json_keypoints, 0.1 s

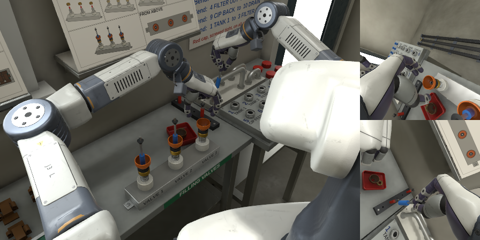R 740 -43 1051, 25 0 -97, 37 93 10, 0, tips 15 38 125, 23 47 124, 6 52 126, -10 41 60, -22 40 55. L 588 42 987, 15 2 -99, -14 99 0, 54, tips 14 -12 125, 24 -81 125, 6 -81 125, -10 -40 66, -22 -40 59. Base. Camera -88 152 1484, 79 -6 -61, -8 -100 0
{"right": {"points": [709.3, -43.4, 1167.6, 736.2, -52.5, 1050.5, 743.5, -34.0, 1052.5], "thumb": [14.6, 38.0, 124.6], "index": [22.8, 46.9, 124.5], "middle": [5.9, 52.3, 125.5], "ring": [-9.9, 41.4, 60.5], "little": [-21.7, 40.3, 54.8]}, "left": {"points": [569.6, 38.6, 1106.1, 582.4, 78.1, 987.6, 592.9, 5.1, 987.4], "thumb": [14.5, -12.2, 124.6], "index": [24.0, -80.9, 125.4], "middle": [6.3, -80.9, 125.1], "ring": [-9.6, -40.0, 65.9], "little": [-21.6, -39.6, 59.4]}, "base": [0.0, 0.0, 0.000]}

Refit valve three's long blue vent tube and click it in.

{"right": {"points": [673.9, -22.1, 1168.2, 702.9, -35.6, 1052.0, 710.4, -16.5, 1053.5], "thumb": [16.7, 43.8, 122.4], "index": [22.9, 47.9, 124.6], "middle": [5.8, 50.6, 124.7], "ring": [-10.0, 41.4, 60.5], "little": [-21.4, 40.3, 54.9]}, "left": {"points": [545.0, 66.2, 1148.7, 554.2, 104.9, 1029.6, 564.7, 31.9, 1029.5], "index": [23.9, -81.6, 125.4], "middle": [6.2, -81.3, 125.1], "ring": [-9.6, -39.9, 65.9], "little": [-21.3, -39.5, 59.1]}}
